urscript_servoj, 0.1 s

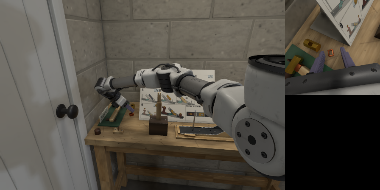R joints 23 89 -108 55 -113 97 125, 900 -111 878, -1 -65 -76, -100 4 -1, 43. Torso joints 671. Base. Camera 208 273 1294, 76 -52 -39, -57 -82 -1
servoj([0.4066, 1.5613, -1.8913, 0.9525, -1.9779, 1.6940, 2.1794])
rq_move(154)
set_torso([0.671])
set_base([0.000, 0.000, 0.0000])

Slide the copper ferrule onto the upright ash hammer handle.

servoj([0.4047, 1.5549, -1.8937, 0.9444, -1.9811, 1.6853, 2.1766])
